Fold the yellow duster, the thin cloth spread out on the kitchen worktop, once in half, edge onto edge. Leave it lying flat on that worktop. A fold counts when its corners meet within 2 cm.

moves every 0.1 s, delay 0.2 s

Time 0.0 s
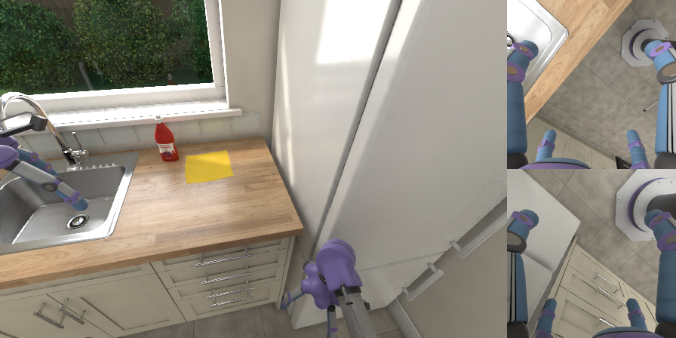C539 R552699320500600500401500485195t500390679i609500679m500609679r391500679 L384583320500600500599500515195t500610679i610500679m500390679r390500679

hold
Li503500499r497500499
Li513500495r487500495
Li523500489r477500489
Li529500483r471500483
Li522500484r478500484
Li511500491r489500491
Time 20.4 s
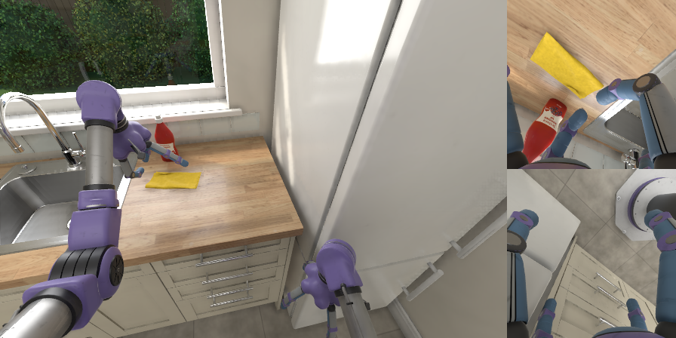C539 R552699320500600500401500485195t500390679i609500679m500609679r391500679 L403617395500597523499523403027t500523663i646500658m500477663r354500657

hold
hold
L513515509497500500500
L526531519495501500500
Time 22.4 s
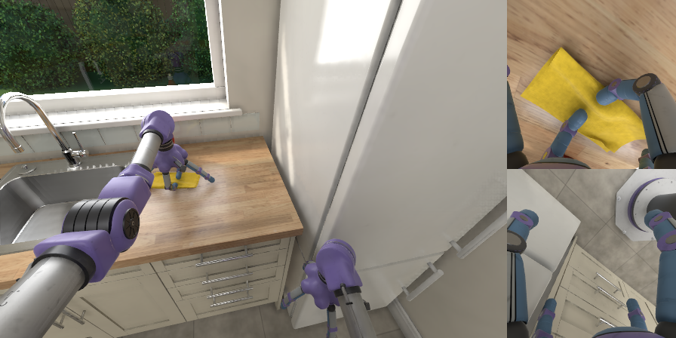C539 R552699320500600500401500485195t500390679i609500679m500609679r391500679 L421654414501600503498503400027t500523663i646500658m500477663r354500657

L500504496499500500500
L500503492498500501500t500499500
L500503493t500501501
hold
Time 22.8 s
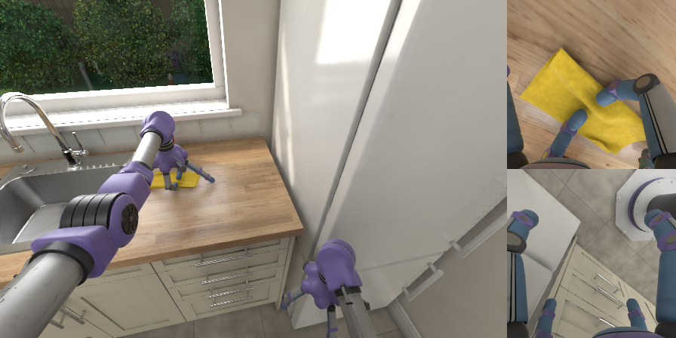C539 R552699320500600500401500485195t500390679i609500679m500609679r391500679 L421655414500600502498502400025t500522662i646500658m500477663r354500657

hold
hold
L500502500t500510501m500492500
L500502502t500512501m500491500
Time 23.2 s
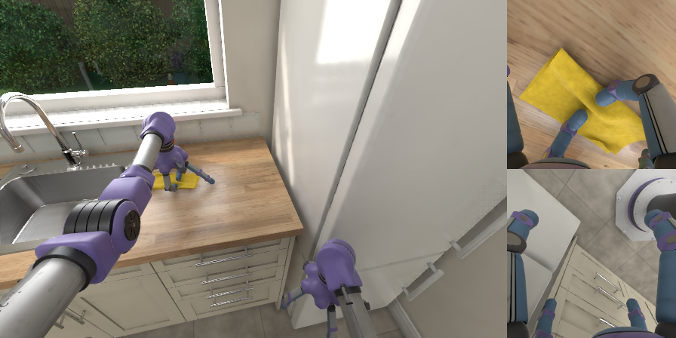C539 R552699320500600500401500485195t500390679i609500679m500609679r391500679 L421655413500600502498502400025t500522662i646500658m500477662r354500657

L500502503t500511502m500490501
L500502502t500507502
L500502502t500506502m500498501
L500502502t500499500i497500503m500506498r502500502
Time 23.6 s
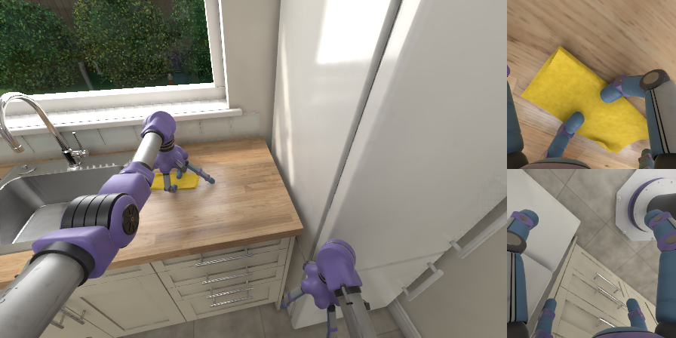C539 R552699320500600500401500485195t500390679i609500679m500609679r391500679 L421655414500600501498501400043t500532662i646500658m500469662r354500657

Lt500495498i493500506m500511495r506500505
Lt500493497i493500506m500511494r510500508
Lt500494498i492500506m500509496
Lt500502503i503500497m500492505r496500497
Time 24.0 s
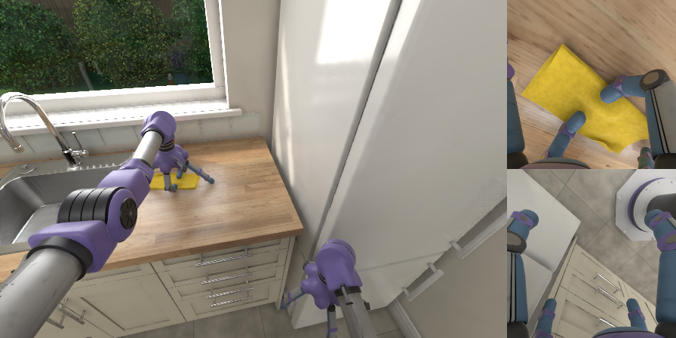C539 R552699320500600500401500485195t500390679i609500679m500609679r391500679 L421656414500600501498501400033t500529660i642500661m500476659r358500661

Lr494500495
Li507500494m500491505
Lt500503503m500496502r497500497
Lt500503503i502500498m500497502
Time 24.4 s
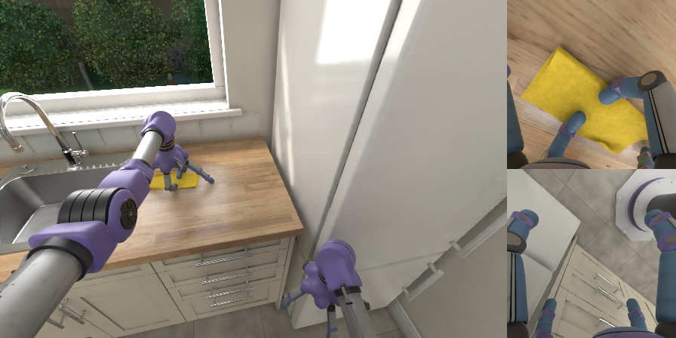C539 R552699320500600500401500485195t500390679i609500679m500609679r391500679 L421656415500600501498501400035t500527661i643500660m500473661r356500660

L500500500m500497502
L500496500t500504503m500497502
L500491499m500497502r496500496
L499483498502500499500m500499500
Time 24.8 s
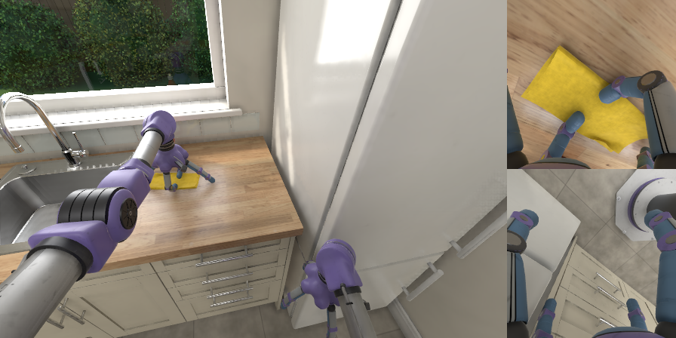C539 R552699320500600500401500485195t500390679i609500679m500609679r391500679 L421655415500600501498501400038t500529662i646500657m500471663r357500660

L498477497503500499500t500499499m500501499
L494474493504500500500
L489470489505500500500
L484469484505500500500
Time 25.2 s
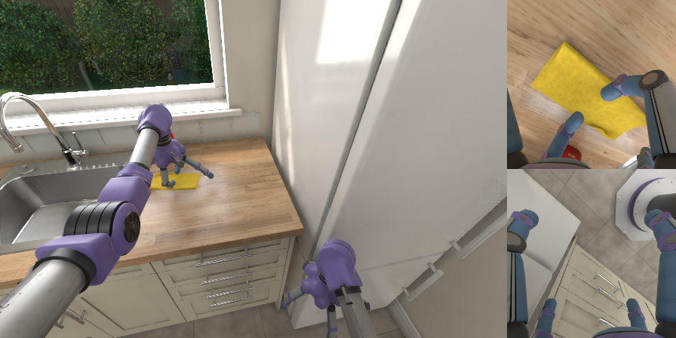C539 R552699320500600500401500485195t500390679i609500679m500609679r391500679 L420646413500600506498506400041t500531663i646500657m500470663r356500660

L479466481505500500500
L475464478505500500500
L473463476505500499500
L472464475505500499500
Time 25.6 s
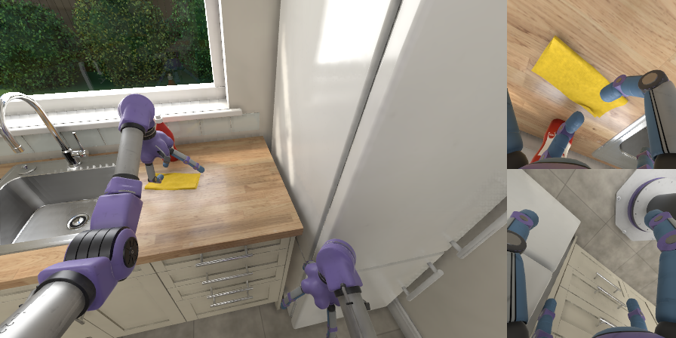C539 R552699320500600500401500485195t500390679i609500679m500609679r391500679 L413633407500599514498514401041t500530663i646500657m500470663r356500660

L472463475505500500500
L474465477505500500500
L483478486
hold
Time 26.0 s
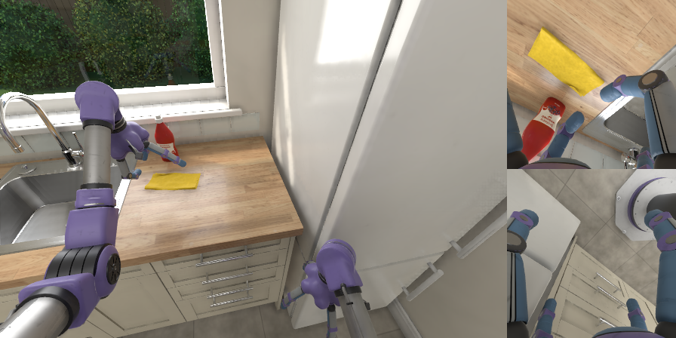C539 R552699320500600500401500485195t500390679i609500679m500609679r391500679 L401617396500597523498523403041t500530663i646500657m500470663r356500660

hold
hold
L500516509498499500500t500494500m500505500r498500498
L500533519495499500500
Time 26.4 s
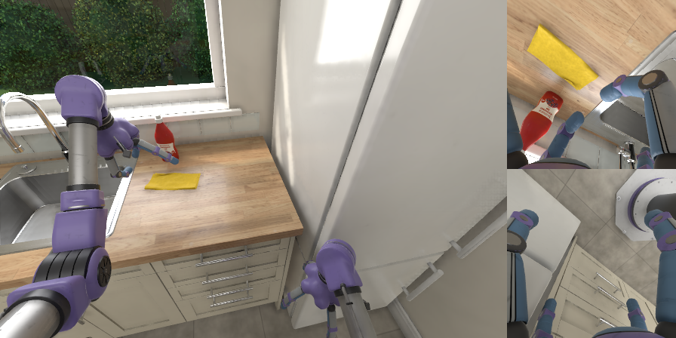C539 R552699320500600500401500485195t500390679i609500679m500609679r391500679 L398614394501597524498524403041t500530663i646500657m500470663r356500660

L501542523494499500500t500495500m500505500
L500541522495499500500t500499499i499500501m500502499
L500541520495499501500t500497498i496500504m500505498r499500499
L500541519495499501500t500499499i499500501m500502499r497500497
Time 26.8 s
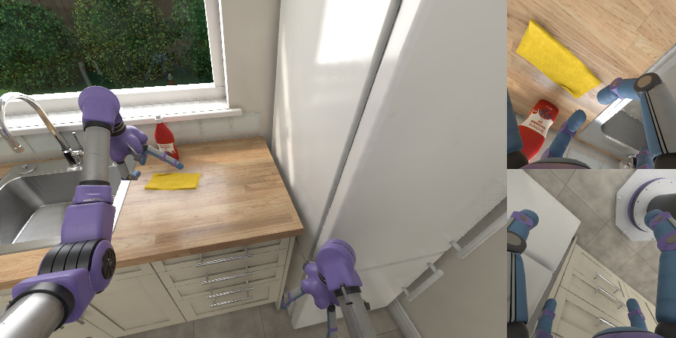C539 R552699320500600500401500485195t500390679i609500679m500609679r391500679 L399629402501599515500515401030t500524663i646500657m500475663r358500661

L501538515496500501500t500497499i495500504m500504498r499500499
L500534512497500501500i492500506r503500502
L500528509497500500500t500500501i502500498m500500501r495500496
L500522507498500500500i506500496m500498502r495500496
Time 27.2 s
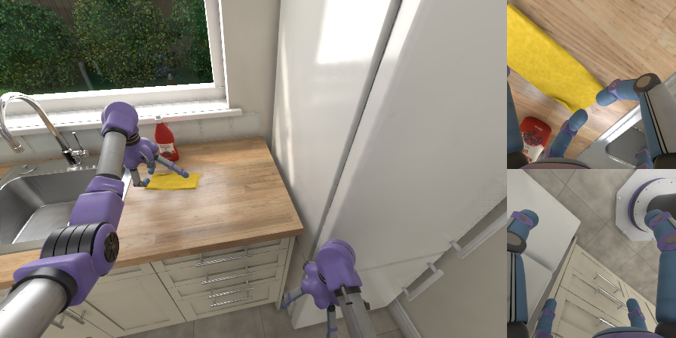C539 R552699320500600500401500485195t500390679i609500679m500609679r391500679 L399646408500600507500507400023t500521661i640500662m500479661r361500664

L500515505r495500496
L500509504r495500496
L500505505
L499504506r497500497
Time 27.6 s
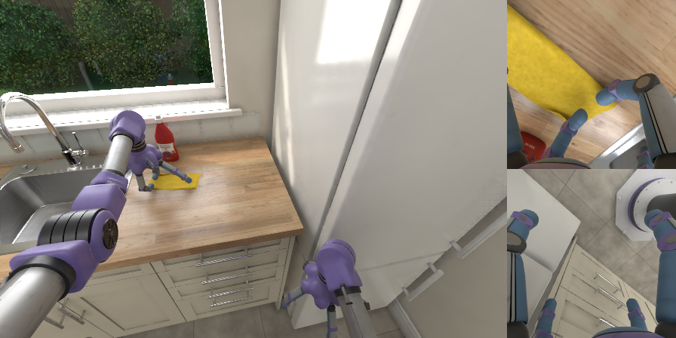C539 R552699320500600500401500485195t500390679i609500679m500609679r391500679 L399653410500600505500505400025t500522663i645500658m500478662r358500661

L500502507500500500500r497500497
L500502506r496500497
L500503504
L499505501r498500498
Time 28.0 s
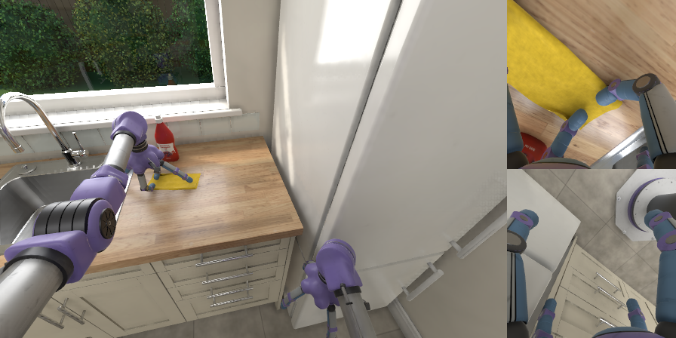C539 R552699320500600500401500485195t500390679i609500679m500609679r391500679 L399654413500600505500505400025t500522663i646500658m500477662r356500660

L500504492498500500500
L500502485496500500500
L499502488t500501501
L499502495
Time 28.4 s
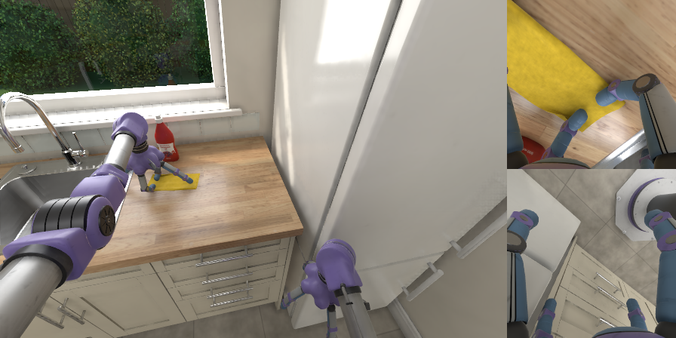C539 R552699320500600500401500485195t500390679i609500679m500609679r391500679 L399655411500600503500503400025t500522662i646500658m500477662r354500658

hold
hold
L500497499t500502502m500500501
L500491499
L501482498502500500500t500501501
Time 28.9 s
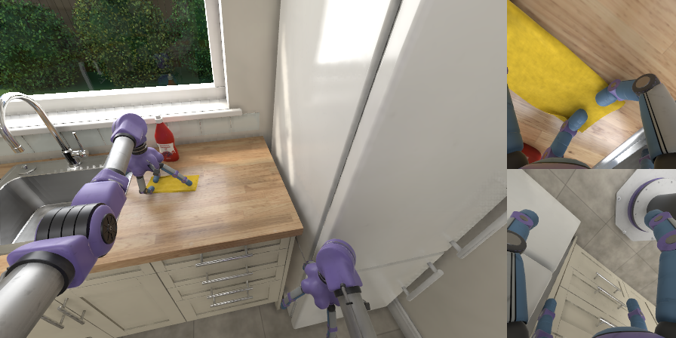C539 R552699320500600500401500485195t500390679i609500679m500609679r391500679 L399655409500600502500502400025t500522662i646500658m500477662r354500658

L501473496504500500500
L500468491505500500500t500499499
L500466487506500500500
L501465482507500500500
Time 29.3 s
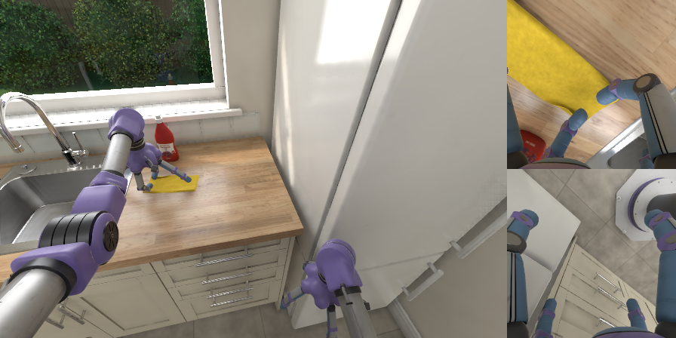C539 R552699320500600500401500485195t500390679i609500679m500609679r391500679 L399646408500600506500506400027t500523664i646500658m500477663r354500658

L501464479508500500500
L500463477508500500500
L500462475508500499500
L501461475508500499500
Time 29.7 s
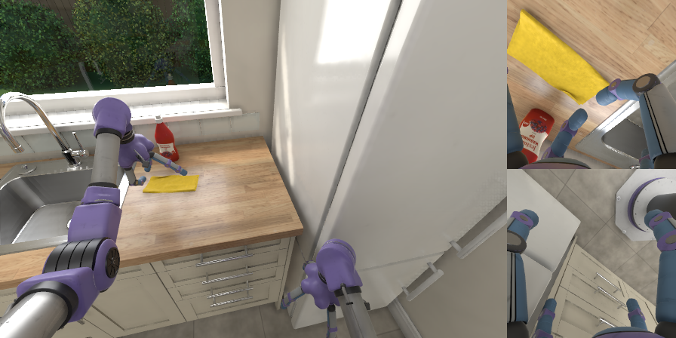C539 R552699320500600500401500485195t500390679i609500679m500609679r391500679 L399633402499599516500516401026t500523663i646500658m500477663r354500658

L501462475508500499500
L500473482505500500500
L500488492
L500498500
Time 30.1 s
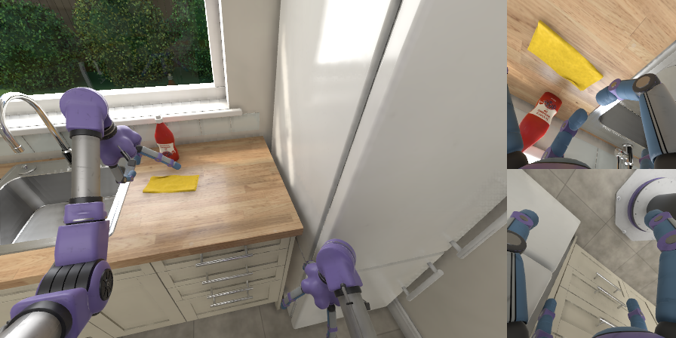C539 R552699320500600500401500485195t500390679i609500679m500609679r391500679 L399616391500596530500530404026t500523663i646500658m500477663r354500658

hold
hold
hold
hold
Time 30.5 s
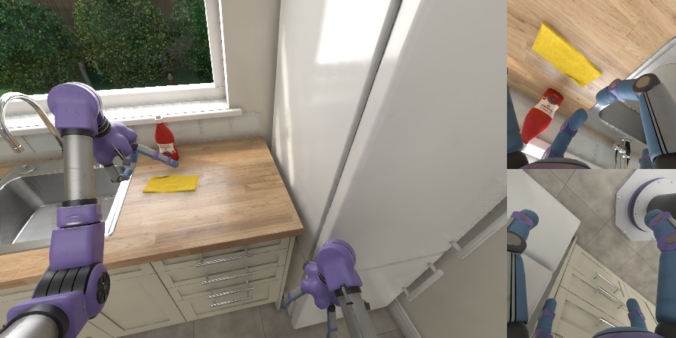C539 R552699320500600500401500485195t500390679i609500679m500609679r391500679 L399614389500595531500531405026t500523663i646500658m500477663r354500658

hold
hold
hold
hold
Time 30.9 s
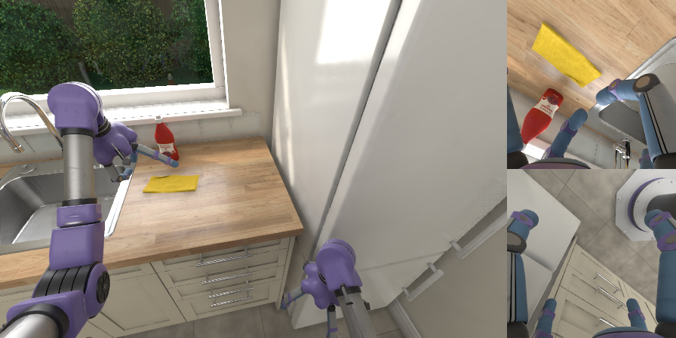C539 R552699320500600500401500485195t500390679i609500679m500609679r391500679 L399614389500595530500530405026t500523663i646500658m500477663r354500658

hold
hold
hold
hold
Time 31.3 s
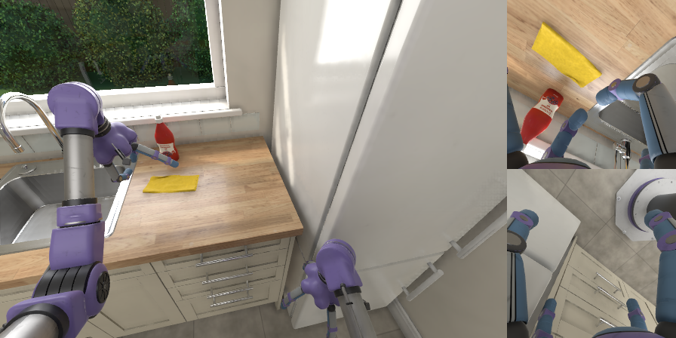C539 R552699320500600500401500485195t500390679i609500679m500609679r391500679 L399614389500595530500530405026t500523663i646500658m500477663r354500658

done
